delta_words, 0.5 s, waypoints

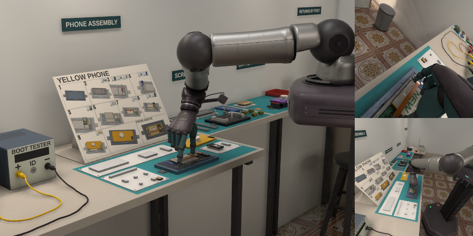R 25 493 1524, 0 100 1, -45 1 -89, 56, tips 15 -1 124, 15 95 126, 6 44 74, -9 40 66, -21 39 59. Camera 525, 0 24 97, 100 0 0

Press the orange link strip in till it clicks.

R down 4 cw 2 open 1t500500500i499500499m500500500r500500500l500500500
